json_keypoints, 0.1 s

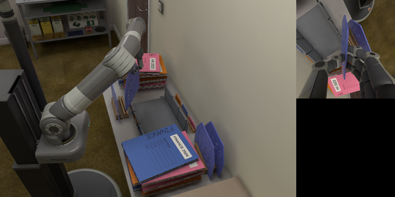R 388 438 326, -12 -1 -99, -94 33 11, 0, tips 0 -12 175, 30 9 178, 0 9 178, -30 9 178. Base. Camera 413 -758 1181, 5 74 -67, 100 -5 1
{"arm": {"points": [401.5, 438.4, 445.6, 397.0, 434.5, 325.3, 378.2, 441.0, 327.5], "thumb": [0.0, -12.4, 175.2], "index": [30.3, 9.4, 178.1], "middle": [0.0, 9.2, 177.9], "ring": [-30.3, 9.0, 177.6]}, "base": [0.0, 0.0, 0.000]}

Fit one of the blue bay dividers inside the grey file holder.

{"arm": {"points": [425.7, 430.2, 456.3, 419.6, 427.1, 336.0, 402.1, 436.5, 338.4], "thumb": [0.0, 6.9, 165.4], "index": [30.3, -0.3, 173.7], "middle": [0.0, -0.2, 173.7], "ring": [-30.3, -1.6, 172.9]}}
